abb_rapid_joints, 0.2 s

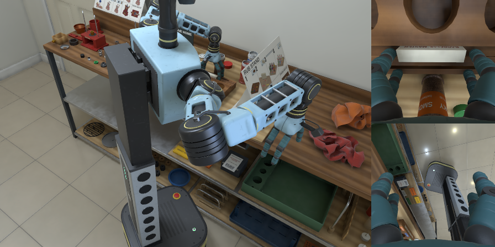R joints 63 129 -46 134 -62 93 -6, 242 -421 314, 0 0 -100, -95 -31 0, 112, tips 19 -66 131, 19 66 131, -19 66 131, -19 -66 131. L joints 83 69 -104 101 -96 71 153, 446 348 67, -1 -1 -100, -50 87 0, 106, tips 19 61 132, 19 -62 131, -19 -59 131, -19 59 131. Torso joints 784. Base. Camera -299 -856 966, 33 66 -67, 90 -43 2
T_ROB_R: MoveAbsJ [62.8,129.2,-45.7,134.1,-62.2,93.5,-5.9], vmax, fine, tool0;
T_ROB_R: g_MoveTo 111.7;
T_ROB_R: Set_thumb [18.6,-65.9,131.1];
T_ROB_R: Set_index [18.6,65.9,131.1];
T_ROB_R: Set_middle [-18.6,65.8,131.2];
T_ROB_R: Set_ring [-18.6,-65.8,131.2];
T_ROB_L: MoveAbsJ [83.5,69.1,-104.2,101.0,-95.9,70.7,153.0], vmax, fine, tool0;
T_ROB_L: g_MoveTo 105.9;
T_ROB_L: Set_thumb [18.6,60.6,131.5];
T_ROB_L: Set_index [18.6,-61.5,131.0];
T_ROB_L: Set_middle [-18.6,-59.1,131.4];
T_ROB_L: Set_ring [-18.6,59.3,131.4];
Set_torso [784.5];
Set_base [0.0,0.0,0.0];

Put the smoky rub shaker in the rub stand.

T_ROB_R: Set_thumb [18.6,-65.8,131.2];
T_ROB_R: Set_index [18.6,65.7,131.2];
T_ROB_R: Set_middle [-18.6,65.7,131.2];
T_ROB_R: Set_ring [-18.6,-65.7,131.2];
T_ROB_L: MoveAbsJ [84.8,69.9,-103.4,102.1,-95.3,72.7,153.1], vmax, fine, tool0;
T_ROB_L: g_MoveTo 103.5;
T_ROB_L: Set_thumb [18.6,60.5,131.7];
T_ROB_L: Set_index [18.6,-59.8,130.9];
T_ROB_L: Set_middle [-18.6,-59.6,131.2];
T_ROB_L: Set_ring [-18.6,59.8,131.2];
Set_base [-0.1,0.0,0.0];
